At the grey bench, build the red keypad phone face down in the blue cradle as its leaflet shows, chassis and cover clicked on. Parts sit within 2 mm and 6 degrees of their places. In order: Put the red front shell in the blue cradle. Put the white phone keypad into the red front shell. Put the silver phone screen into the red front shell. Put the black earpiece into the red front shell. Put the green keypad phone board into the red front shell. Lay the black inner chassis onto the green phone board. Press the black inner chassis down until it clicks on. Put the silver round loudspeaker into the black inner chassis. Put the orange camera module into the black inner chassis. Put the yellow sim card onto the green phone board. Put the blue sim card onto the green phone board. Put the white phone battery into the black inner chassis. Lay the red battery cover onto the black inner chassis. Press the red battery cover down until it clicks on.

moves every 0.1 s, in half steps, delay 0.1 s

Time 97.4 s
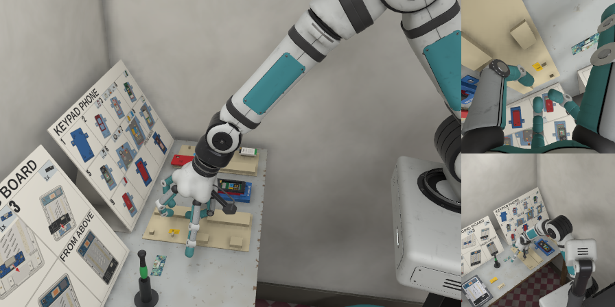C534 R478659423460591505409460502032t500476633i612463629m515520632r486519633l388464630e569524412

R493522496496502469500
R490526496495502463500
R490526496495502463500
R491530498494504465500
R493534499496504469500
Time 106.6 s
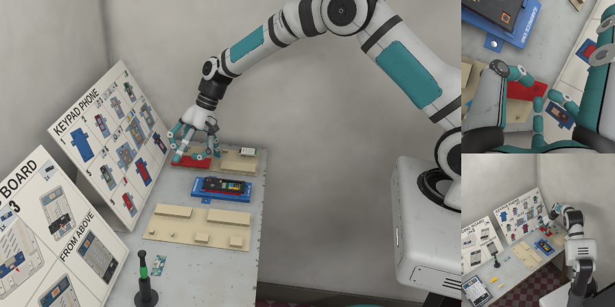C534 R478660487466590475421487560032t500476632i612464630m514520633r486519633l389464630e565545451

R509464505503506503500t500502499i499500501m498497498r502497498l501500502
R529470513517504502500t500501499m499499499r501499499l500500501
R551488524530506500500t500499500i499500500m500501500r500501500
R561502528535508500500t500498501i501500499m501502501r498502501l499500499
R562508529538508499500
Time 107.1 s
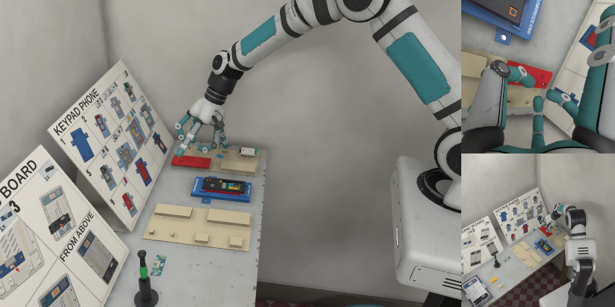C534 R486656493463593491426477563029t500477632i611464631m513518632r487518632l387463629e572534446

R562510529538508499500
R562510529538510499500
R555508526534508498500l497499497
R544506520528506499500l497499497
R526504513518504500500
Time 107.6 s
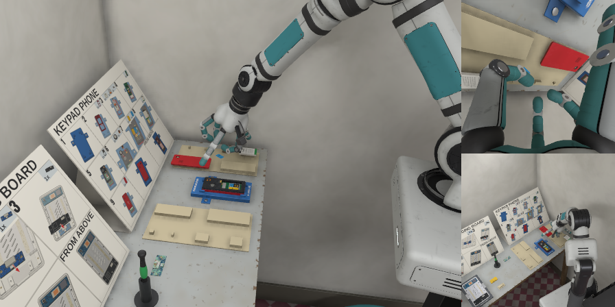C534 R500658501464591522430458558031t500476633i613463629m514519632r486519632l389464631e577528441

hold
hold
R499508501491500489500
R497518503482500478500
R495520506479500476500
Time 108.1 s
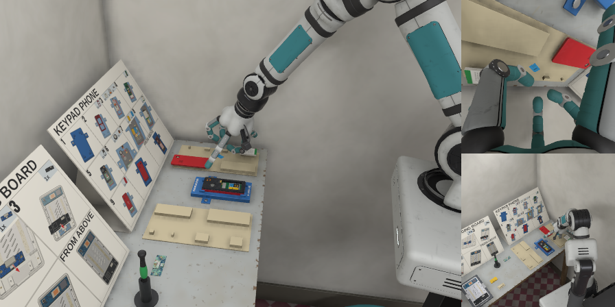C534 R503660503469592526429460557032t500476633i613463629m514519632r486519632l388464630e576530442

R493518505479500476500
R494520503479500476500
R494522503479500476500
R494526503480500477500
R496528502483500480500
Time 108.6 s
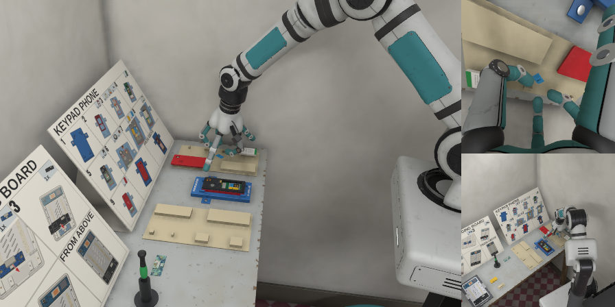C534 R502667503492599506422490562032t500476633i613463629m514519632r486519632l388464630e567541450

R499526501489500488500
R500520500497500494500
R501510499
hold
R501502499
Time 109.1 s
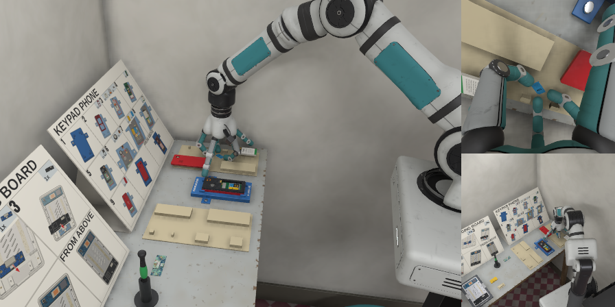C534 R502672503501600500422500563031t500476632i613463629m513519632r486519632l388464630e564547452

Rr500501500
Rt500501500m500499500r501499500l499500499
Rt500505500m498496500r503497500
hold
Rt500504501m498496501r503497501l498499498
Rt500504501m498497501r503497501
Rt500504501m497497501r503497501
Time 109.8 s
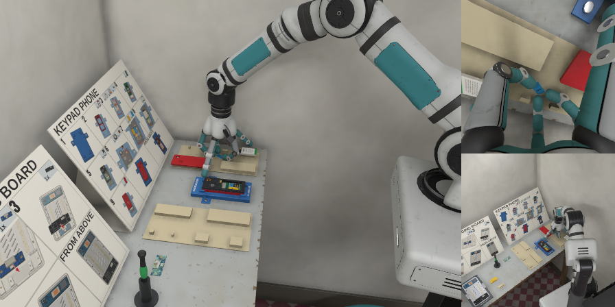C534 R501672503500600500422500563022t500481632i613463629m511515632r488516632l389464631e563547452

Rt500500499m499500500r500500499
R503504500t500501498i497501503m499499498r501499498l501500501
Ri494502505l503501502
Ri494502505l503501503
Ri495501504l503501502
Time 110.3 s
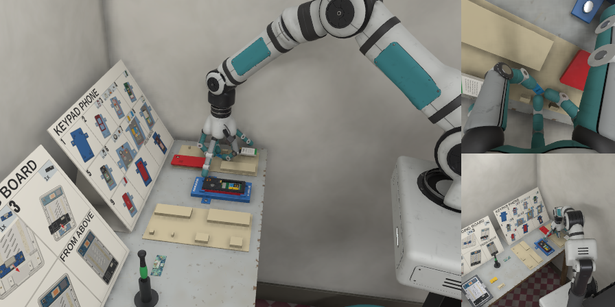C534 R501672503500600500422500563021t500482632i610464631m511515632r489515632l389464631e564547452

Ri496501503l504501504
hold
R503500500l504501503
R503490500l501500501
R503476497
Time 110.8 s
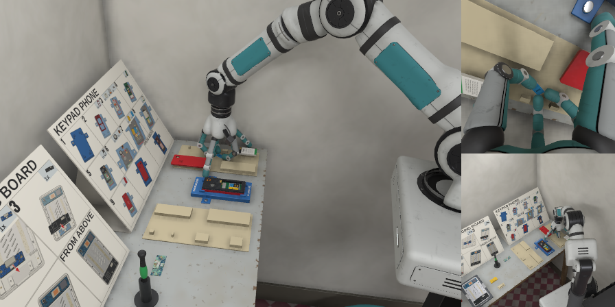C534 R501672503501600500422500563021t500482632i605466636m511515632r489515632l395466636e564547452

R505460486500494500500
R510456468500488500500l498500499
R515468441500478500500
R520484418500470500500
R522492407500464500500
